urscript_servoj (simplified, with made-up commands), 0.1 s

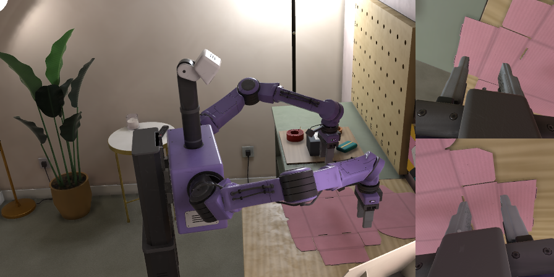R joints 117 33 54 80 -35 -87 65, 584 -197 100, 0 7 -100, -7 -100 -7, 44. L joints 120 26 54 75 -29 -100 72, 584 190 136, -5 7 -100, 7 -99 -7, 44. Torso joints 663. Base. Camera -7 -1486 1063, 7 90 -42, 99 -11 -8
right: servoj([2.0493, 0.5779, 0.9388, 1.4049, -0.6068, -1.5182, 1.1330])
right: rq_move(134)
left: servoj([2.0878, 0.4584, 0.9453, 1.3022, -0.5025, -1.7465, 1.2571])
left: rq_move(134)
set_torso([0.663])
set_base([0.000, 0.000, 0.0000])

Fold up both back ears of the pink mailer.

right: servoj([1.9628, 0.5353, 0.9530, 1.2745, -0.6189, -1.4895, 1.0610])
left: servoj([1.8818, 0.3817, 1.0449, 1.0761, -0.5815, -1.6081, 0.9825])
set_base([0.000, 0.000, 0.0004])
